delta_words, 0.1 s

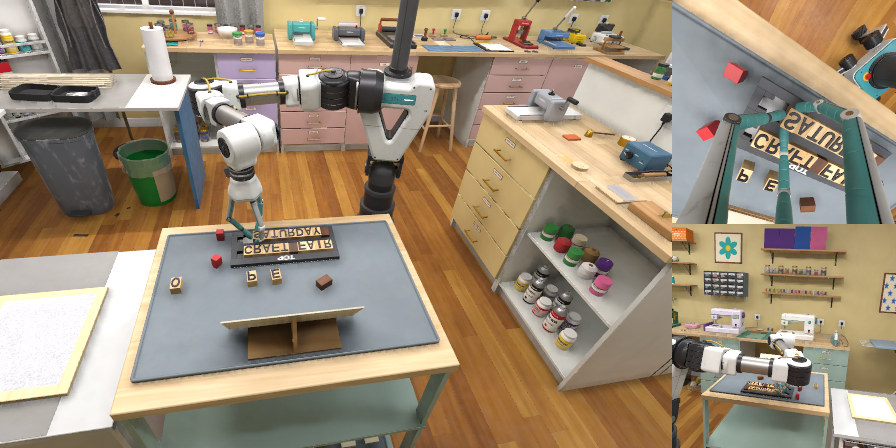R -194 688 777, 2 100 4, 98 -3 19, 24, tips 0 -3 199, 23 13 199, -21 12 199. Base. Camera 721, 4 63 78, 100 -6 0

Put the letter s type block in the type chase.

R right 1 away 1 tipaway 0 close 1t500499500i501500500m499500500 B500500500
